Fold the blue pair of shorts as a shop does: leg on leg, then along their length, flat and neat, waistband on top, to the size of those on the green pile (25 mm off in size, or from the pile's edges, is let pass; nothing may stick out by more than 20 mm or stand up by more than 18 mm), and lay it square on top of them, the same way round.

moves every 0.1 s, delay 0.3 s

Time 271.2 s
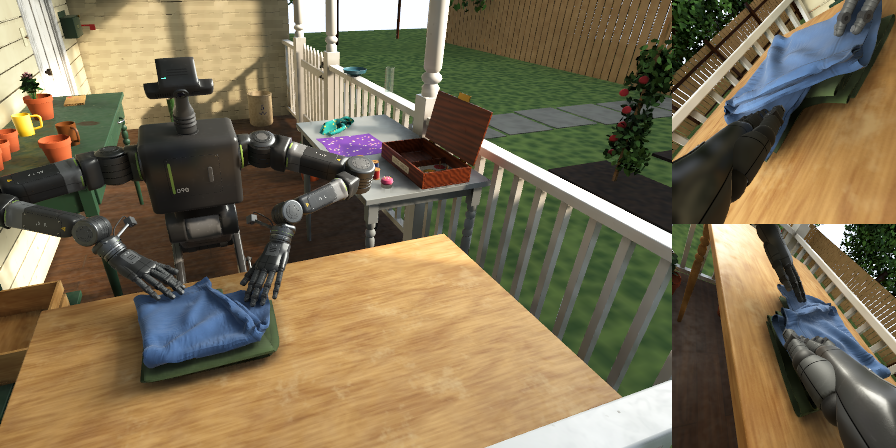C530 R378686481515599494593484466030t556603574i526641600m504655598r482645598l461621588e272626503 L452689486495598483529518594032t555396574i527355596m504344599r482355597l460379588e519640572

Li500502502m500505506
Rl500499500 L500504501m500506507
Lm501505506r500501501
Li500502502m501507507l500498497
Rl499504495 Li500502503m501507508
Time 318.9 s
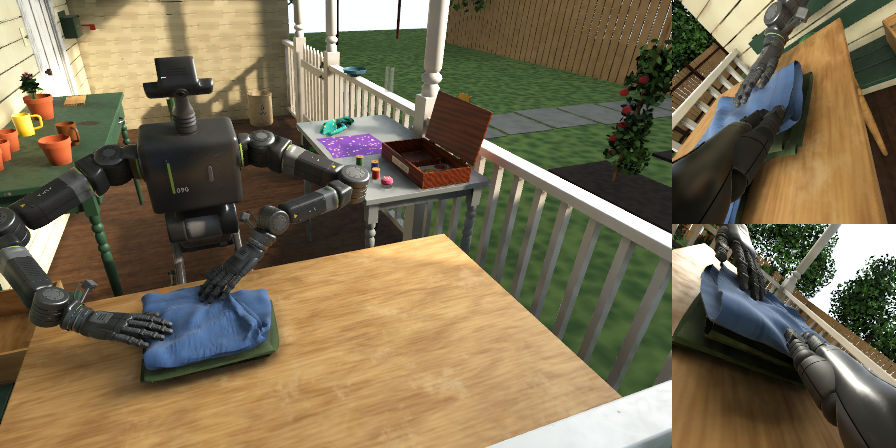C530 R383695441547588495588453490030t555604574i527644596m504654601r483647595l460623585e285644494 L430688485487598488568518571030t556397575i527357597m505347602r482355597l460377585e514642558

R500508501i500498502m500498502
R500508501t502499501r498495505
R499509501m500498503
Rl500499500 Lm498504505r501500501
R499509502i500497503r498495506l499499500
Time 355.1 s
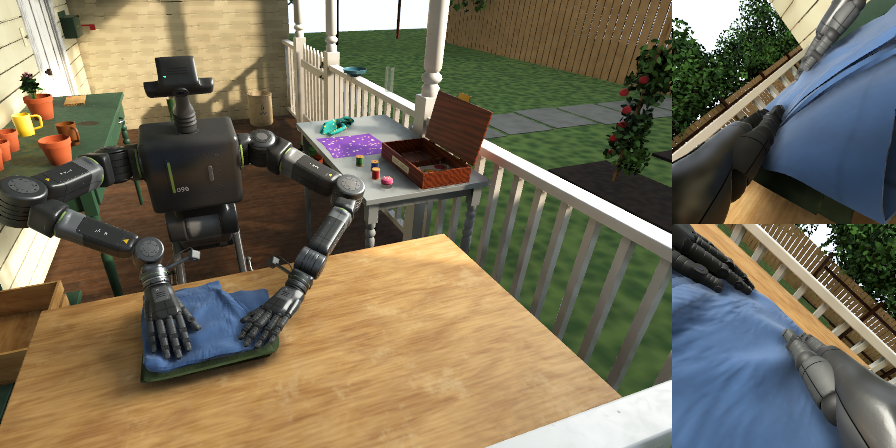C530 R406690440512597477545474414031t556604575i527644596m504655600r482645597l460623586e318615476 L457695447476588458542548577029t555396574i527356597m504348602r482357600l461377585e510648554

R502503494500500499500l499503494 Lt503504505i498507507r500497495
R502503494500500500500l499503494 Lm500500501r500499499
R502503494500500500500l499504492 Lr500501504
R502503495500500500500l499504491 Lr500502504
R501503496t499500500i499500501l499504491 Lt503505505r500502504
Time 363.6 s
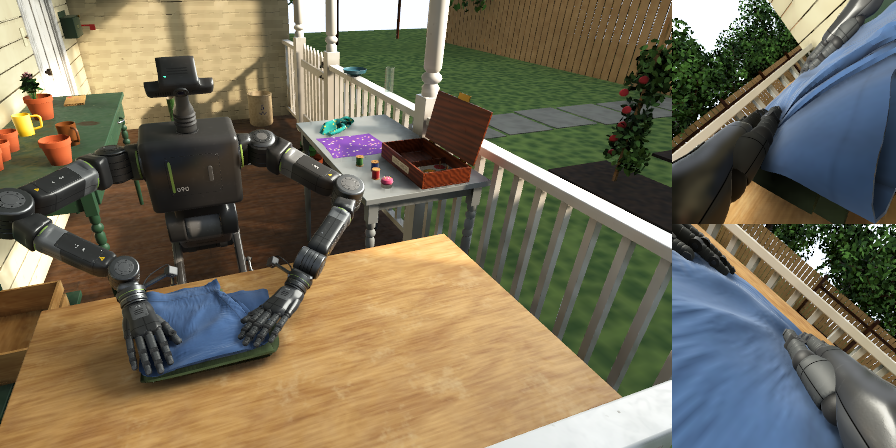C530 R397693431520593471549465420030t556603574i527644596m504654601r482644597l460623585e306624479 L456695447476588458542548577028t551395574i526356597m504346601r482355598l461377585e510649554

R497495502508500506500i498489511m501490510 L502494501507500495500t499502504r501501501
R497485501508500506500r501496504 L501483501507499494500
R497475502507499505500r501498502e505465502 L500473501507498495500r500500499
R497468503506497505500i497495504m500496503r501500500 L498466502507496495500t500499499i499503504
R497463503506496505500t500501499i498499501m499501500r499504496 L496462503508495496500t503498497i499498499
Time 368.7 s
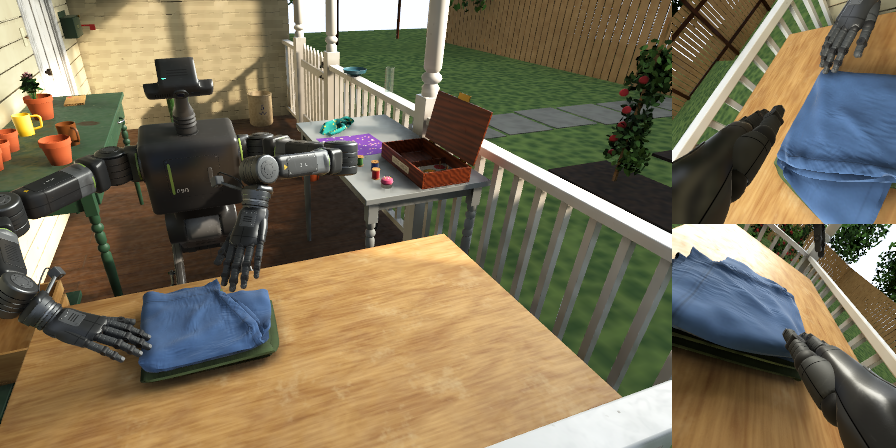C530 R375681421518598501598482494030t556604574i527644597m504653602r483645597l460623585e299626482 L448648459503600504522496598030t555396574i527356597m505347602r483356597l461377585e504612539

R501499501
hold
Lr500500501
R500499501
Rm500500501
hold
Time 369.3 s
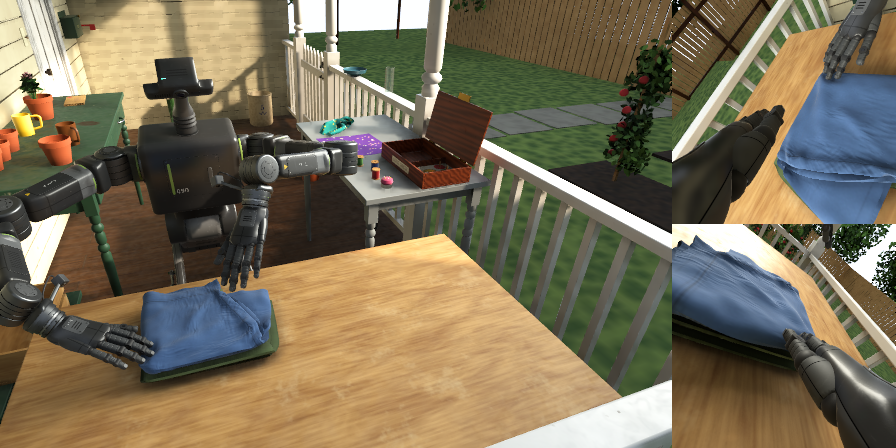C530 R375685421518598501598482494030t556604574i527644597m504654601r483645597l460623585e299629482 L448648459503600504522496598030t555396574i527356597m505347602r483355597l461377585e504612539

hold
Rm500499501
R500501501 Lr500500499
R500504501
R501506501m500499500
R501507501
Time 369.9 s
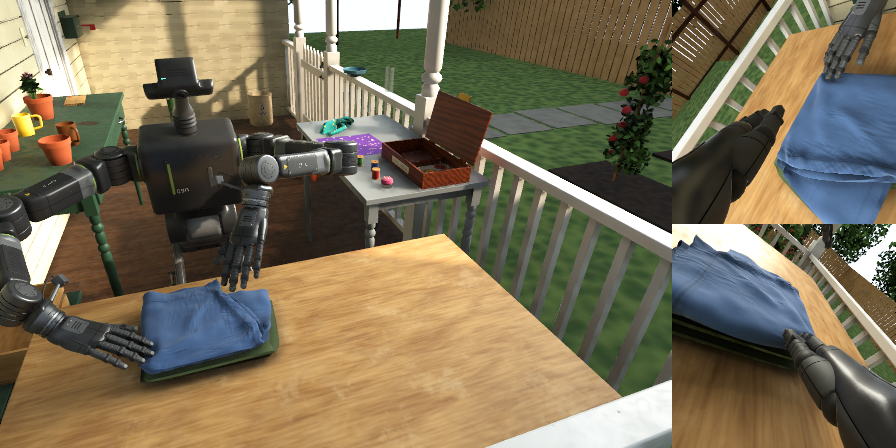C530 R375685421518598501598482494030t556604574i527644597m504654602r483645597l460623585e299629482 L448648459503600504522496598030t555396574i527356597m505347602r483356598l461377585e504612539

R500506501
R500505501
R500505501r500500501
R500506502i499499501m500497504
R500507502
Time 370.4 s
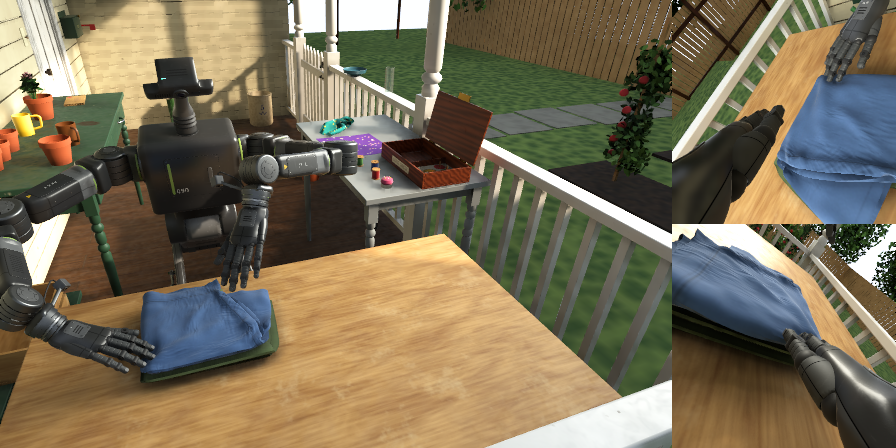C530 R375688421519598501598481494030t556604574i527644596m504655600r483645597l460623585e300631482 L448648459503600504522496598030t555396574i527356597m505347602r483356597l461377585e504612539

R500508501m500495506
R500508501i500498502m500494507r500498502
R500508501m499493508
R500509501i499498503m499492509r499498502
R500510502i499497504m499492510
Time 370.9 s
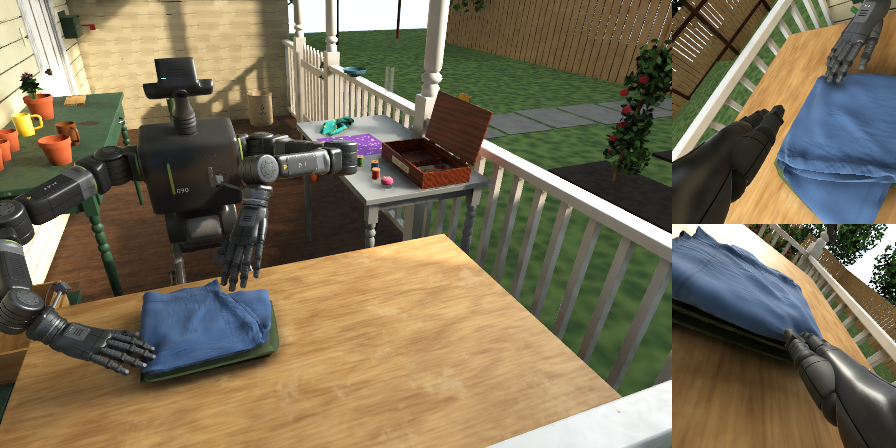C530 R375690421521598501598479494032t556604574i527645595m505657597r483646596l460623585e299633482 L447648459503600504522496598030t555396574i527356597m505347602r483356597l461377585e504612539

R500510502m499491511
R500511502i499496505m499489512
Rm499488513
R500511501i499495506m499488514
R500512502m499487514r500497503
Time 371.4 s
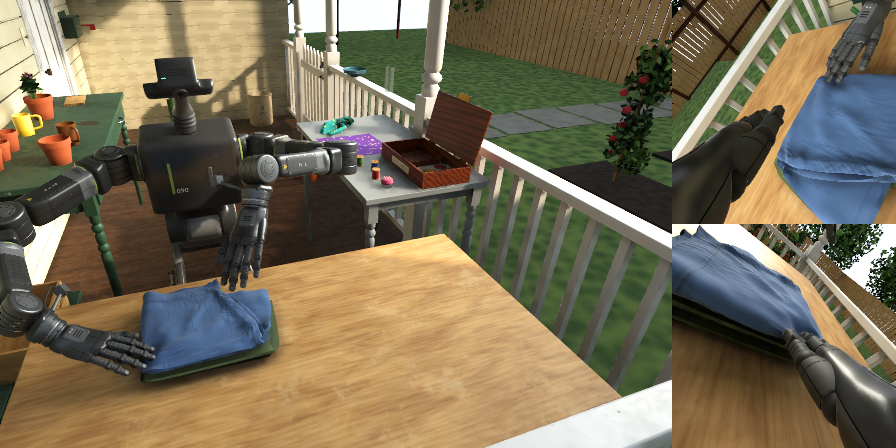C530 R375690421523597500597477494032t556604574i527645595m505657597r482646597l460623585e299634482 L447648459503600504522496598030t555396574i527356597m505347602r483356597l461377585e504612539

R500512502i499494506m499486515
Ri499494507m499485515
Rm499485516
Rm498484516
Ri498494506
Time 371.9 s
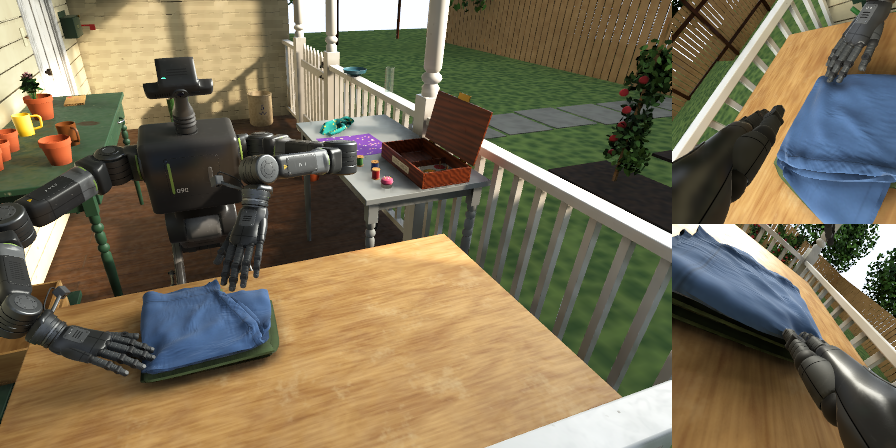C530 R375691421525597500597475494032t556604574i527645595m505656598r482645597l460623585e299635482 L447648459503600504522496598030t555396574i527356597m505347602r483356597l461377585e504612539

R499511502m498483517
R500506502i498494506m498483517
R500500502m498482517
R500490501
R501480501r500500501
R502472501501502507500i500499501r500501500
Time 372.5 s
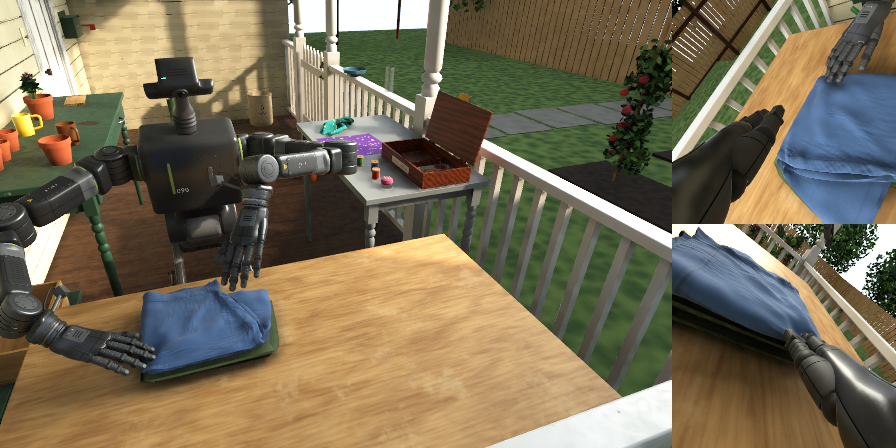C530 R376690421524597500597476494029t556604574i526642598m504654601r482644599l460623585e299634482 L448648459503600504522496598030t555396574i527356597m505347602r483356597l461377585e504612539

R503467503501505508500i501504497m499493505r500502498e502473498
R505464504501508508500i501505495m500500499e501469499
R506464506502509508500m501512490r500502497
R507467509502510508500i501502497m501512490r500502497
R509467510502510508500i501502497m501511490
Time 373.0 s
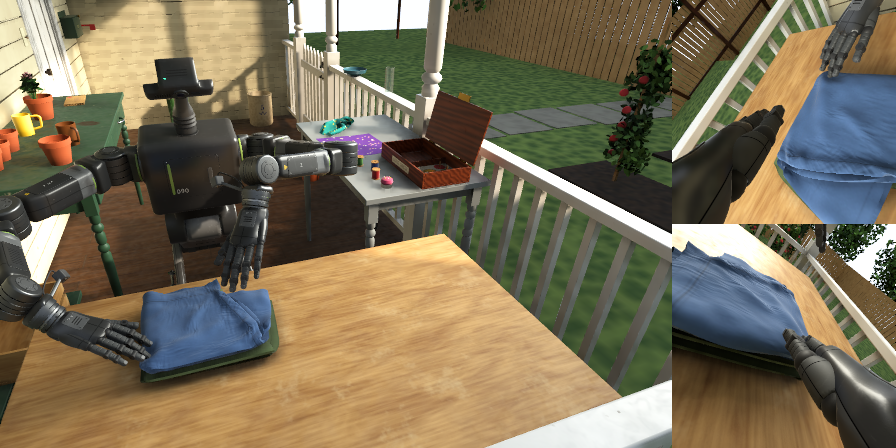C530 R376678421515599501598485490021t556604574i526642599m503638616r482644599l460623585e299624482 L448648459503600504522496598030t555396574i527356597m505347602r483356597l461377585e504612539

R510468513502510508500
R511468515502510508500e507471502
R513468517501510508500r500503497e508470503
R513469518501510508500e510471502
R513472520502509508500r500503496e511473504
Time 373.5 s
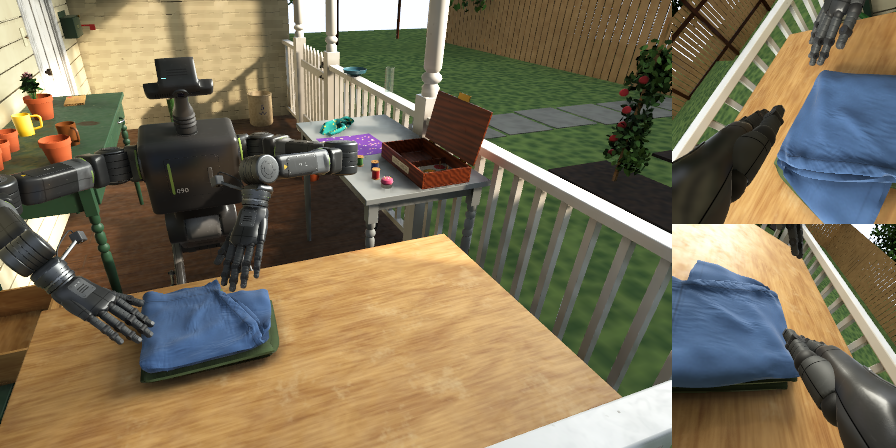C530 R380661426502600503596499472028t556604574i527641600m504653603r482642601l460623585e300609483 L448648459503600504522496598030t555396574i527356597m505347602r483356597l461377585e504612539

R512475519502509507500r500502497e513475503
R510481515501507505500r500500499
R507485510500504503500
R503494506501502502500r500499501
R501498503
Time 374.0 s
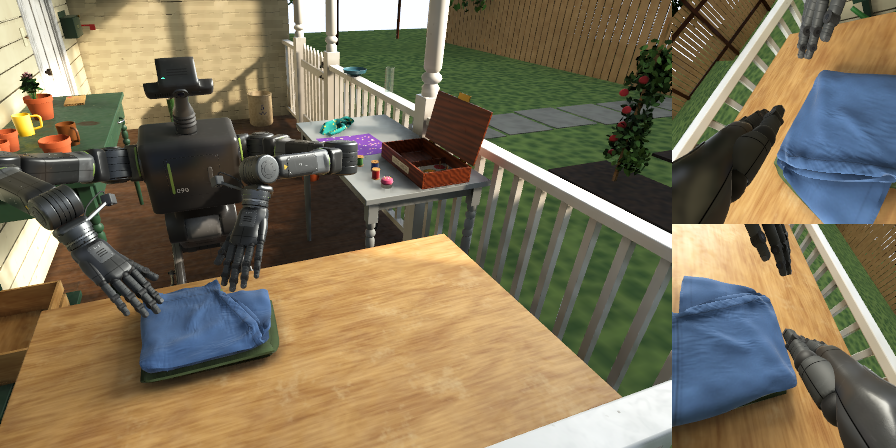C530 R386648434490599507590512457028t556604574i527641600m504653603r482645597l460623585e304598484 L448648459503600504522496598030t555396574i527356597m505347602r483356597l461377585e504612539

hold
hold
R496496504 L501496505500499500500
R491493506499501499500 L503492510500497500500
R484488509499502499500 L505487517500495500500
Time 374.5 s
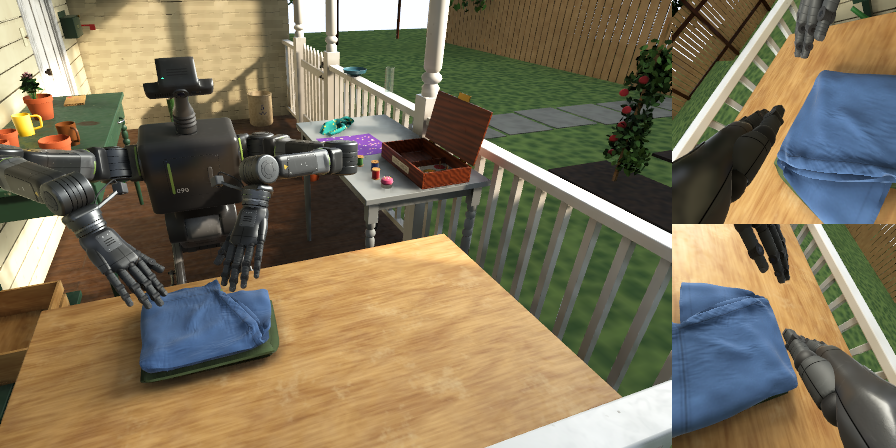C530 R387645437487599508587515454028t556604574i527641600m504653602r482645597l460623585e306595485 L448648459503600504522496598030t555396574i527356597m505347602r483356597l461377585e504612539

R479485512500503499500 L507484522500493500500
R477484514500504498500 L508482525501491500500
R475483514499504498500 L509481526501491500500
R474483514499504499500e474497517 L509480526501491500500
R475482515500504499500e477498516 L509481526501491500500
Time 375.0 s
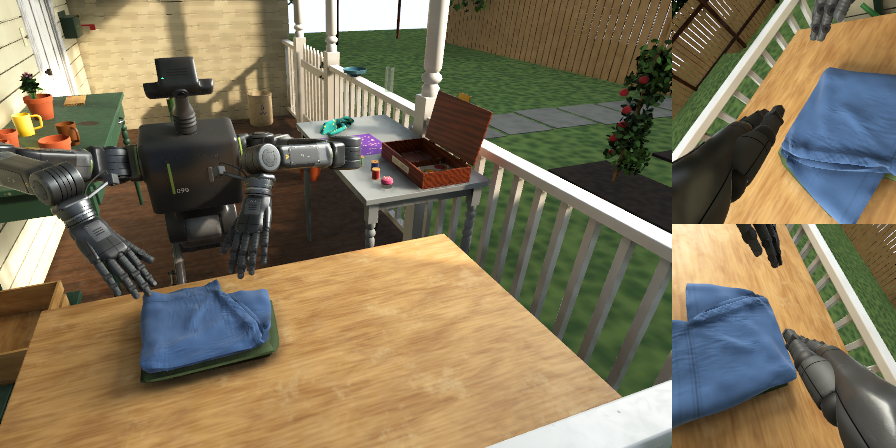C530 R380639441490599508586513450028t556604574i527641600m504653602r482645597l460623585e297594489 L451642467503600504512495599030t555396574i527356597m505347602r483356597l461377585e507609545

R475482515500504499500e477501516 L509480526501491500500
R475482515500503498500e478502516 L509480526501491500500
R475483514500503498500 L508481526501491500500
R475483514500504499500 L509481526501491500500
R476483514500504499500 L508482525502492500500
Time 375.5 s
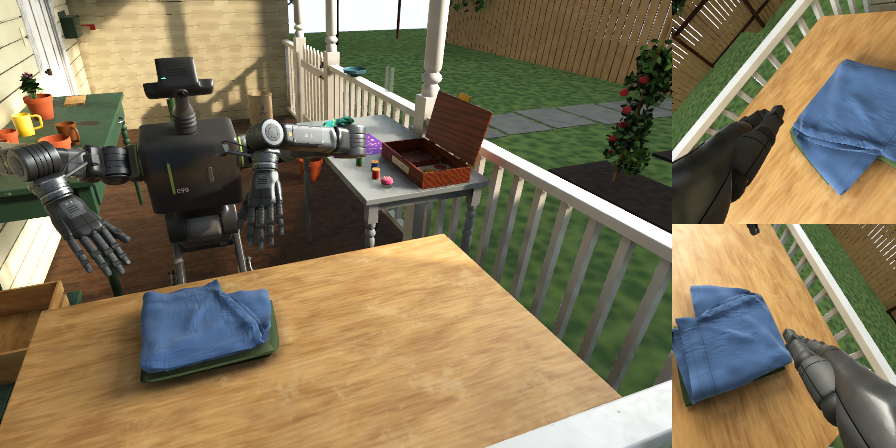C530 R367631449493600507583510444028t556604574i527641600m504653602r482645597l460623585e284594499 L456632481502600506495494600030t555396574i527356597m505347602r483356597l461377585e511604553

R478485513500503499500 L508483523502492500500
R482488510500502499500 L506486519501494500500
R488491507500502500500 L505490513500496499500
R494495504 L503495507
L501498503501499500500
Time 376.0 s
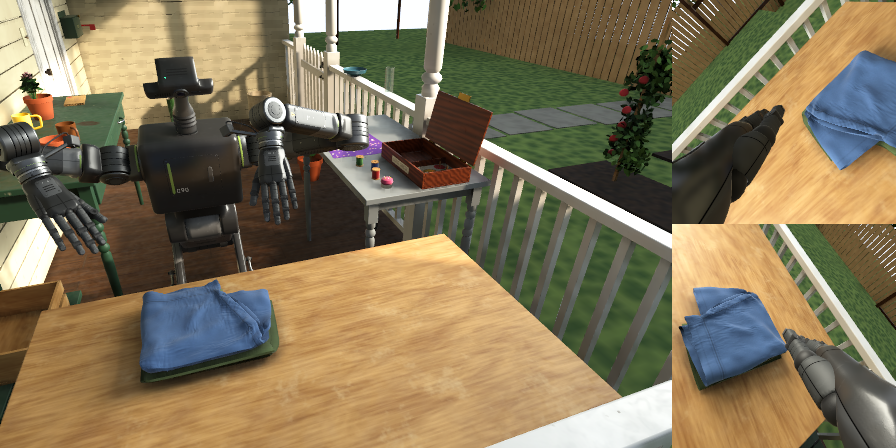C530 R355623455496600507579507440028t556604574i527641600m504653602r482645597l460623585e275597506 L460624492501600508481493598030t555396574i527356597m505347602r483356597l461377585e513600560

hold
L500499501500500500500
hold
hold
hold
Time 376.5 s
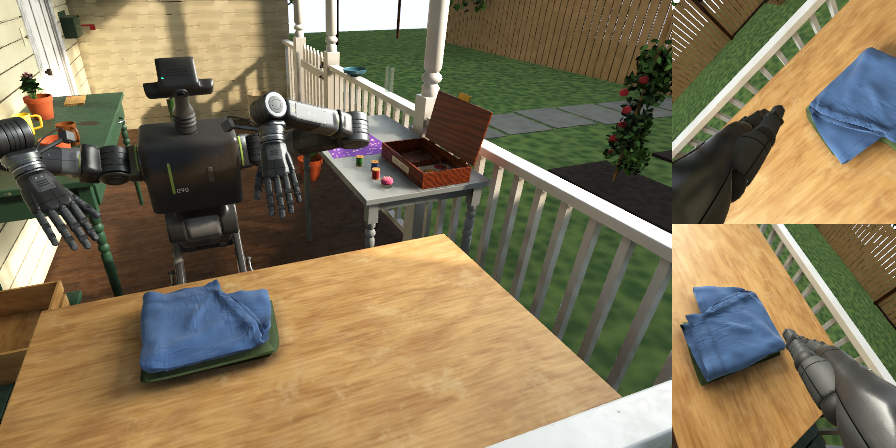C530 R353622456496600507579508439028t556604574i527641600m504653602r482645597l460623585e274597507 L461623494501600508479492597030t555396574i527356597m505347602r483356597l461377585e513600561

hold
hold
hold
hold
hold
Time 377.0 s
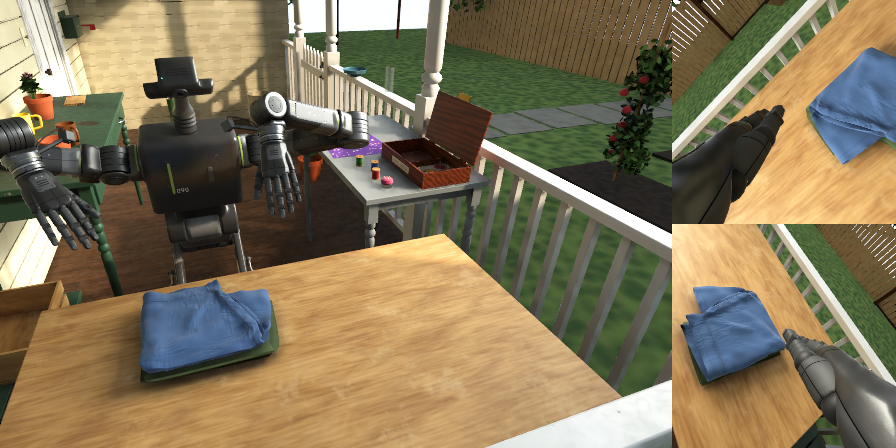C530 R353622456496600507579508439028t556604574i527641600m504653602r482645597l460623585e274597507 L461623494501600508479492598030t555396574i527356597m505347602r483356597l461377585e513600561

hold
hold
hold
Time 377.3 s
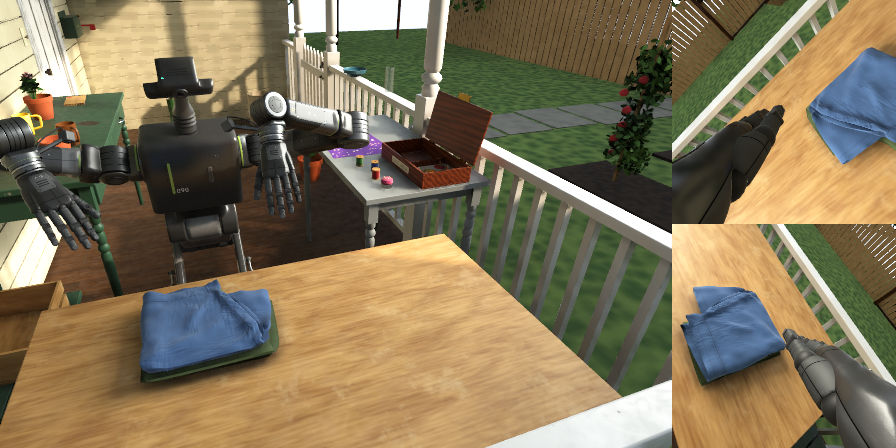C530 R353622456496600507579508439028t556604574i527641600m504653602r482645597l460623585e274597507 L461623494501600508479492598030t555396574i527356597m505347602r483356597l461377585e513600561

hold
hold
hold
hold
hold
hold
hold
hold
L500499501
done
